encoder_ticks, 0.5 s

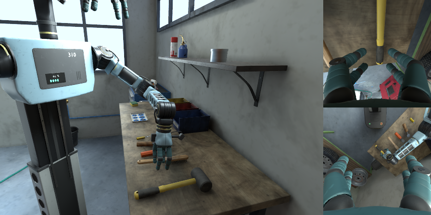R joints 162 -5 -122 57 -14 109 143, 348 33 675, 0 0 -100, 0 100 0, 112, tips 19 -66 131, 19 66 131, -19 66 131, -19 -66 131. L joints 45 31 -60 86 -120 79 -3, 501 114 122, 4 -22 -97, 69 -70 19, 42, tips 19 29 131, 19 -29 131, -19 -29 131, -19 29 131. Torso joints 934. Camera 798 -401 556, -47 82 -31, 86 50 1
3887,1987,659,2691,1894,3283,3673,112,19,-66,131,19,66,131,-19,66,131,-19,-66,131,2562,2403,1365,3021,684,2944,2016,42,19,29,131,19,-29,131,-19,-29,131,-19,29,131,934

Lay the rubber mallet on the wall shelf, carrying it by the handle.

3887,1988,659,2692,1894,3283,3673,112,19,-66,131,19,66,131,-19,66,131,-19,-66,131,2540,2341,1345,2913,667,2866,1990,42,19,29,131,19,-29,131,-19,-29,131,-19,29,131,934
